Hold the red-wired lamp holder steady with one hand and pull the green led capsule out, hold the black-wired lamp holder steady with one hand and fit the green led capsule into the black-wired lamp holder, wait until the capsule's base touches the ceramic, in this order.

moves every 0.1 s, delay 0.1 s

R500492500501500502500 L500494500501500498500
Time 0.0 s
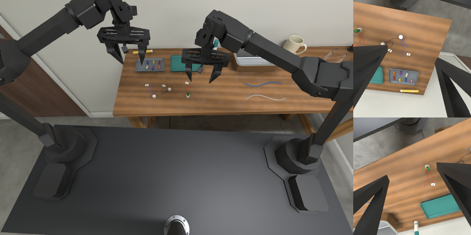C560 R523612357501600499400501505066 L459598366499600499400499505066

R501490502503497502500 L502498499502501499500
R503488506504492502496 L506504499503502500497
R504489511507486502500 L513511498505503500500
R504492515509481503493 L519516497507505500496
R504495519511477504500 L524519497509506499500
R504496520512474505500 L526520497511507499500
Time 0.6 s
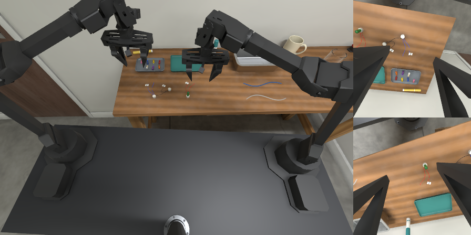C560 R524613360502600503400502491066 L462601366499600503400498508060

R504496521512473507493 L527520498512507498500
R503496520512472508493 L527521499512507498495
R503496520511472509500 L526521499512507498500
R504496519511472509497 L526522500512507497500
R503497518511472510500 L525521499512507497500
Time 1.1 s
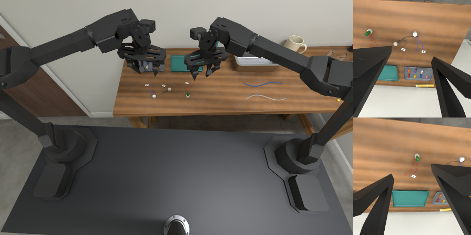C560 R524617368493599515412501453052 L473610365501598517401498517055

R503497517510472511497 L525520499512507497495
R502498516510472511500 L524520499512507497500
R502498516509472512496 L524520499513507496497
R501502516507472512500 L524519499513507496500
R500508516505472512497 L523518499512508496500
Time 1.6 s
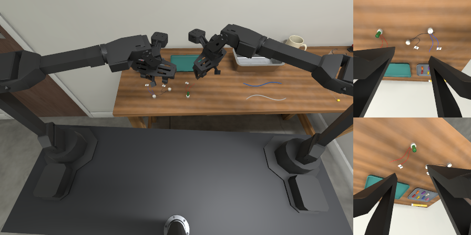C560 R525622375476595519439501421042 L482619364507595532403498525047

R499510515504473512500 L522518499512508496500
R499509514503473512496 L522518500512508495495
R497508513502473513500 L522518501512507495500
R497506513502473513496 L521518501512508495497
R497505513501473514500 L521517501511508495500
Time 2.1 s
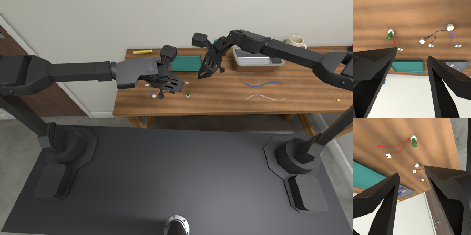C560 R525628380457590510478500402035 L491628363515588545406499534042

R497506513500473514497 L520516501511508495497
R496506511498473513500 L520516502511508495500
R496505511498473513500 L519517502512508495500
R495505509497472513500 L518517502512508494500
R495505508496471513500 L517517502511508494500
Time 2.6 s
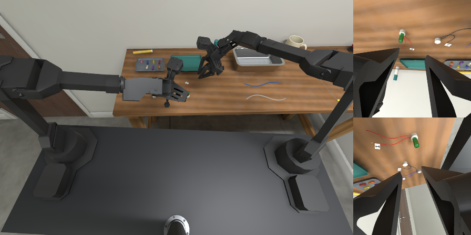C560 R525633384443582489518499402028 L498636364525579555409499542036

R495505507496472512500 L516516503511508494500
R495505506495474511500 L515515504510508495500
R494505504496476510500 L513514504510508495500
R494504502496478509500 L512512504509507496500
R494502501496480508500 L510510504508506496500
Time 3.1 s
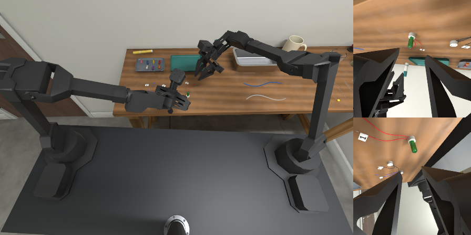C560 R524639386442572461555498416028 L503644366536569563413500550036

R494501499497482507500 L509508504507506497500
R494500499497486506500 L507507504505505497500
R494500498499489505500 L506507504504504498500
R494498498499493504500 L504505504
L503502504502502499500
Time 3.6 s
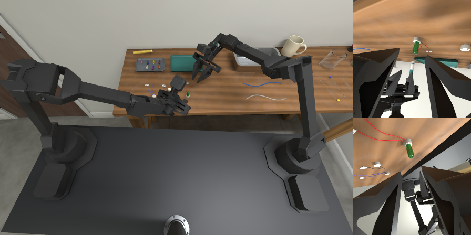C560 R523644386449565444572498431028 L506649367543562565416500555036

hold
hold
hold
R495492497505499504500 L505499511501500498500
R493494493507500506497 L509502520501500496500
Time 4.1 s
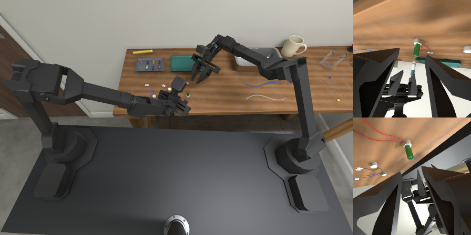C560 R522645385450564441575498433028 L507650368544561566417499556036

R490498488508500506500 L511505528501500495500
R488494487509500506500 L512506531501500495500
R488492488 L512507528501500496500
R489492490 L513508524501501497497
R492488494 L513505519501501497497
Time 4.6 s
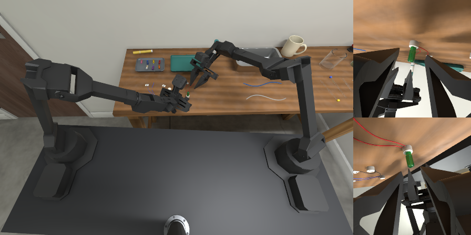C560 R520650382448565445575504434025 L509655376545560566417502556036

L511503515
L509498510
hold
hold
L505492503
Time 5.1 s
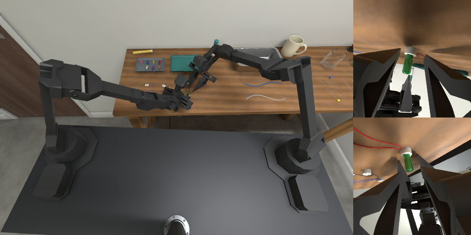C560 R518652380448565445575504434025 L512659381546560565417502556033

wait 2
R496489500502501503497 L506492505
R495497499500501502500 L508493507501500498496
R494499498 L509494508
R494499497 L508494508500500498497
R493500497 L507493507
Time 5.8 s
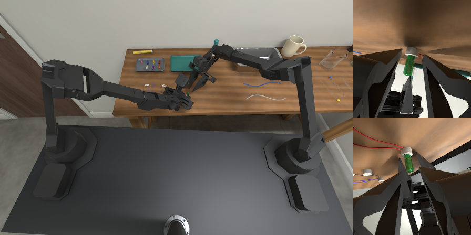C560 R518653380447565445575505434022 L513660382546560565418502556029

R493498498
R494497499501500502500
hold
L504492502501500498500
L504492502501500498474
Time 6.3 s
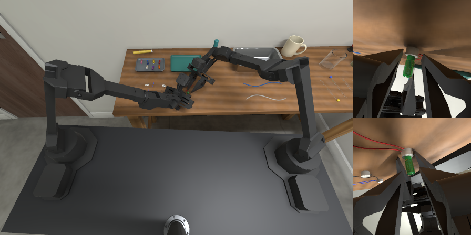C560 R516654379447565445575505434022 L513660383546560565417503556026

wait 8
L502494501501500499500
L500496499500500499500
L500497499
hold
hold
R497496499500500501500
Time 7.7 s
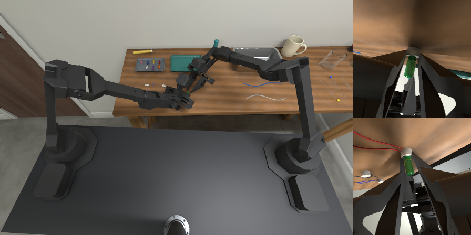C560 R516654379447565445575505434022 L513660383546560565417503556016

R496499497
R496500496
R495500496
R494499496500500501500
R494499497
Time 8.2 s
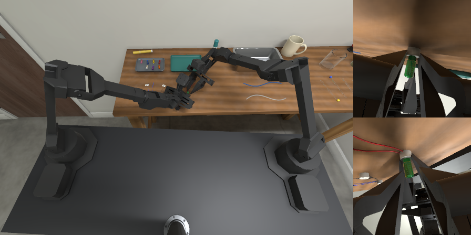C560 R516655378447565445575504434022 L513660383546560565418503556016

hold
hold
hold
R497495500500501501497
hold
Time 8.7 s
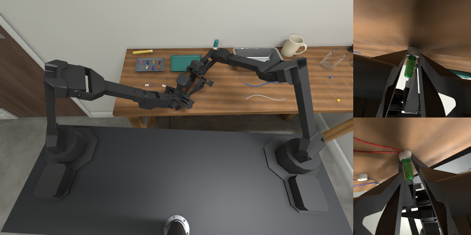C560 R515656377448565445575504434022 L513660383547560565418503556016

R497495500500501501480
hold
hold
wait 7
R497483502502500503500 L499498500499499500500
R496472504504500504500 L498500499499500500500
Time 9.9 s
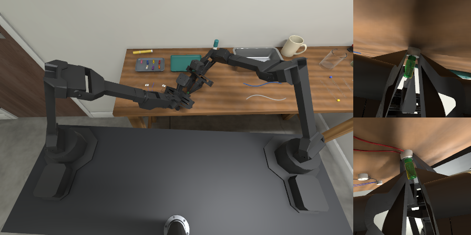C560 R515656377447564445574504433011 L514660382547560565418503557016

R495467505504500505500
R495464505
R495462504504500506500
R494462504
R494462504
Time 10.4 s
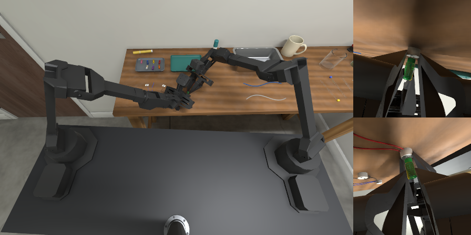C560 R515655377447564444575504434011 L514660382547560565418503557016

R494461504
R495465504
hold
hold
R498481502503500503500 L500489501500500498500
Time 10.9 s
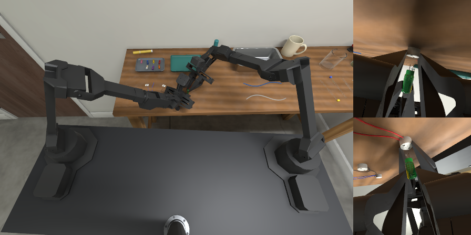C560 R514651377446564445574506434011 L514660382547560565418503557016

R499485502502500502500 L502480502502500497510
R499483503503500503500 L503478502502500496500
R498478504504500503500
R499475505
R499472506 L503476502
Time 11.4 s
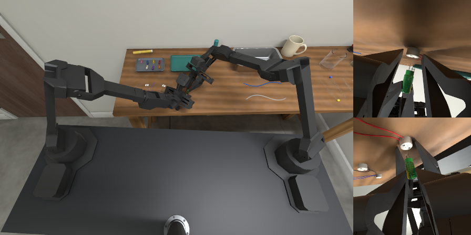C560 R514651377446564445575506434011 L514660382547560565418503557026

R499468506 L501467499500500497500
R499465507504501504500 L499457497498500498504
R499464507504503503500 L493450497494503502500
R498465508503506503500 L489448499489505504503
R495466508502509503500 L486450504486509507500
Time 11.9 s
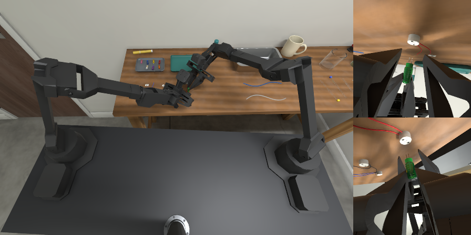C560 R515648378446564445574504432011 L511654381545565561420499560033

R492467509502512503500 L484453509483512506500
R489470510502515503500 L479461511484516506500
R488472512502518502500 L475468511486520505503
R486473514502521503500 L472472510490523502500
R485474515502523503500 L471472510495526499500
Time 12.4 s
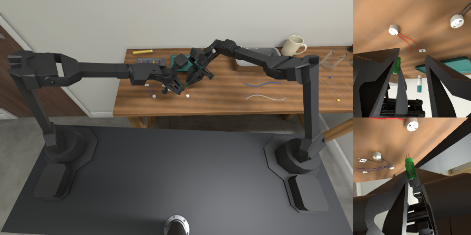C560 R512644382437564455560503420011 L501647383542584535439497579036

R483473515502523503500 L470471511498527497500
R483473514501523503500 L468473512499527496500
R482472514501523503500 L467481512499527495500
R483473514501523503500 L467490511499527492500
R484482513501521502500 L471495509499525488500
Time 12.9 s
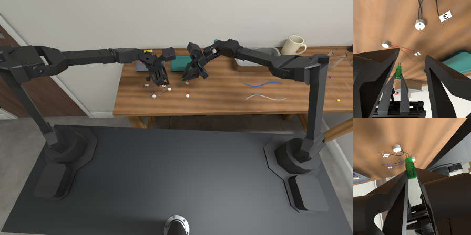C560 R507642388427564476531500405011 L488644388550586512477499597036

R486493512500518501500 L476496508499521484500
R487498510500515501500 L484498506499517481500
R488498508500512502500 L489504505499513480500
R490499506501509502500 L495510504498509482500
R492501504501507502500 L499512504497506483500
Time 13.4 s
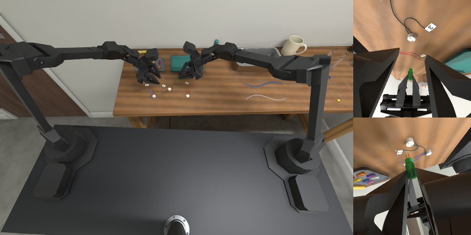C560 R502643392424564492509498400011 L480646391567574495508500600036

R493502502 L503510502497503485500
R494503501 L504508501497501488500
R496501500 L504504500498499491500
L503501500
L502498501499499497500
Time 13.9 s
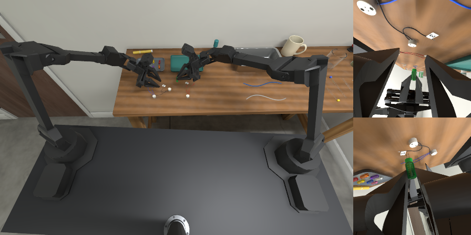C560 R500646393423564495505498400011 L480651391578562490513501599036

hold
hold
hold
R493494500503500502500 L512498504499499498500
R488494499504499503500 L523502506498499497500
R485495496505498503500 L530505505498500496500
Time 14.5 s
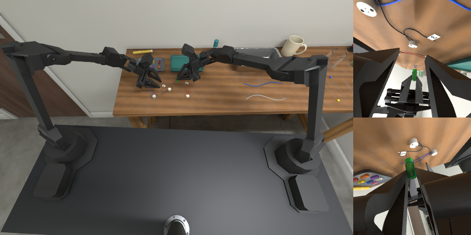C560 R500646393423564496504499400011 L481652391579561489512502599036

R484496494505497503500 L531506502
R484496494505497503500 L525505501
R485496495505497503500 L519503503
R486496496504498503500 L513499504
R487495497504498503500
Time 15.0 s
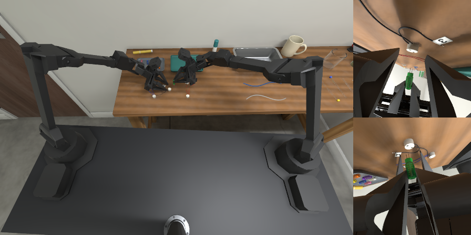C560 R496649390423563496508503400011 L490657391580559487513505599036

R489493499
hold
hold
hold
hold
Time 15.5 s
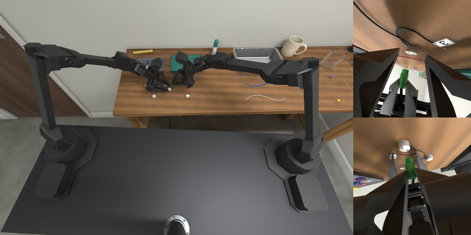C560 R493650389423563495510505401011 L491658391580559487512505599036

R494490504 L506494503501499498496
R493491504 L508495502502499498493
R492492504 L509497501
R491492503 L509497500502500499497
R491491503 L508497501
R490491503 L506495502501500499474
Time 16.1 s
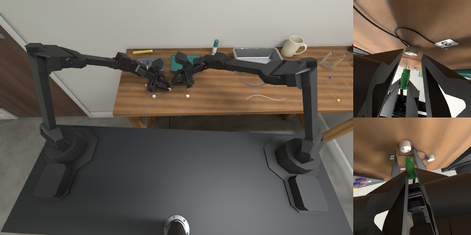C560 R493651389422563495510505401011 L492659391580559488512504599026

R491492504502501502500
R491492504
hold
R494490503
R495489503502500502500
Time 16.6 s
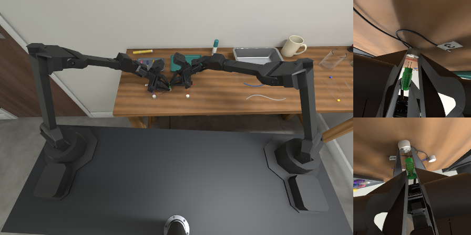C560 R491652389422563496510505401011 L493659391580559487512505599016

L503494503
L501496501
L498499500501501501500
hold
L498499500501500501500
hold
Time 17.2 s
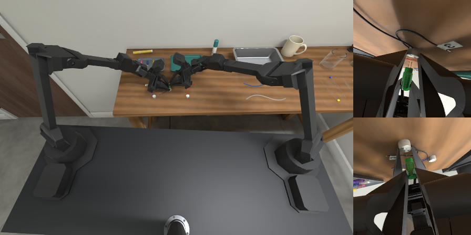C560 R491652389422563496510506401011 L492659391580559487512505599016

hold
R497494502
R497497502501501501500
R497497502
R497496502
hold
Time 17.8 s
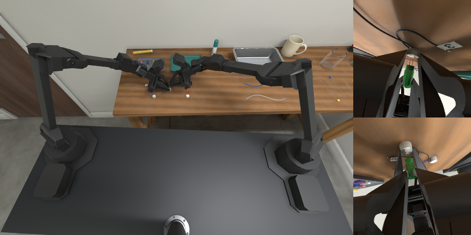C560 R491653390423563496510506401011 L492659391580559488512505599016

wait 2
R497493501
R497494500
R497495500
R497497500
R498499499500500501500
R499500499500500500500
R499499499
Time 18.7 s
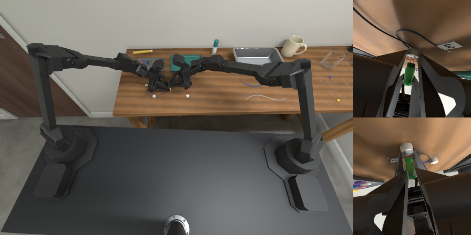C560 R490654390423563497509506401011 L492659391580559488512505599016

R499499499
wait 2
R500502498500500500500
R502505497500500499500
R503509496500499498500
R503512496
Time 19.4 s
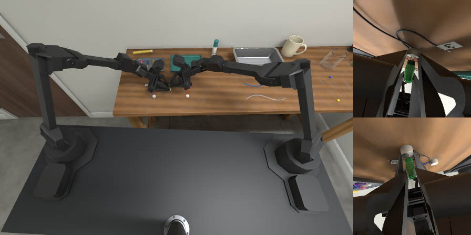C560 R490655390423563497509506401011 L492659391580559488512505599016

R503514496499499497500
R503515496
R503515496
R503515496
hold
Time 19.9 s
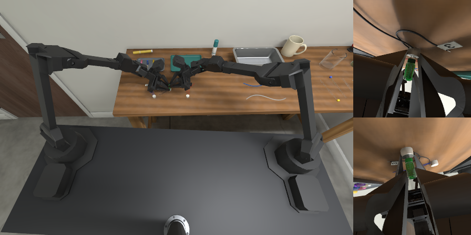C560 R490655390423563497510506401011 L492659391580559488512505599016

hold
R503512496
hold
hold
R500496500501500500500
R497482503502500503500
R497479504
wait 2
R499490502501500501500 L498499500
R501499501500500500500
R501501500500500499500
R501500501
R500494502501500501500 L499496501501500500500
R499487503502500502512 L500493502502500499500
R499485503 L502487504503500498500
L503482505503499497510
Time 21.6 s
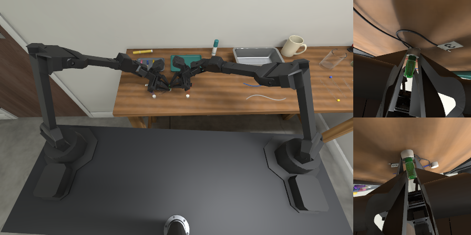C560 R491656389423564496510506401019 L493659391580559488512505599016

L503480505
hold
hold
R500483502
R508472503
R517460504502501503503 L502479505
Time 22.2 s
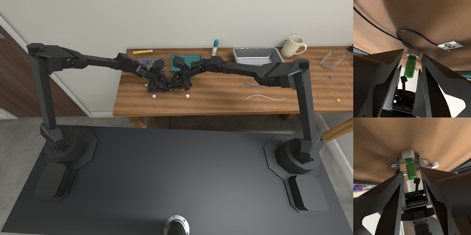C560 R491656390423564496510507401023 L493659391580559488512505599026

R524447505 L494473505503500497503
R527440507503501504504 L485466506503500498504
R526443505 L476459507
R524449502 L472455508
R520454500 L473454507
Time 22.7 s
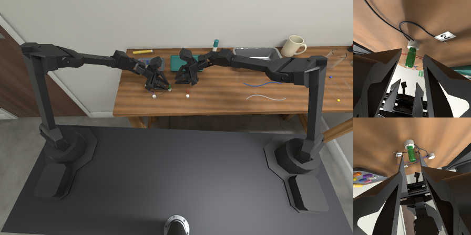C560 R499646391423563496509506401027 L489655391580559488512505599030

R517458499 L475456505503500498503
R511465499 L479459503
L483464502
L489471501
L494478501
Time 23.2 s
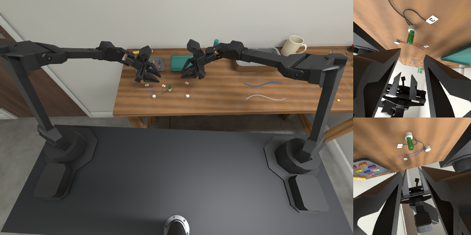C560 R505638391423563496509506401027 L480644393580559488511505599033

hold
hold
hold
hold
hold
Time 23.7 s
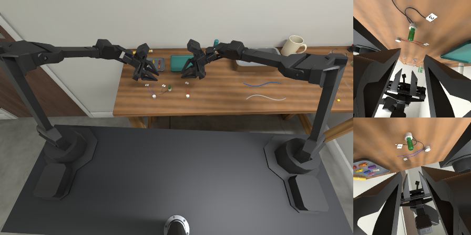C560 R505638391423563496510506401027 L478642393580559488512504599033

hold
hold
hold
hold
hold
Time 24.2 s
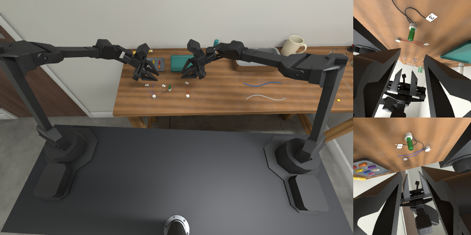C560 R505638391423563496510506401027 L478642393580559488512504599033

hold
hold
hold
hold
hold
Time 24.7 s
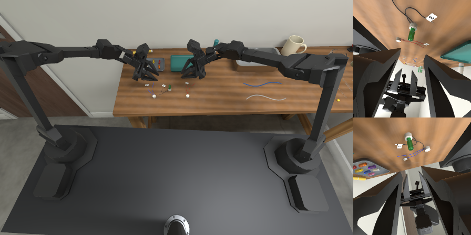C560 R505638390423563496510506401027 L478642393580559488512504599033

done
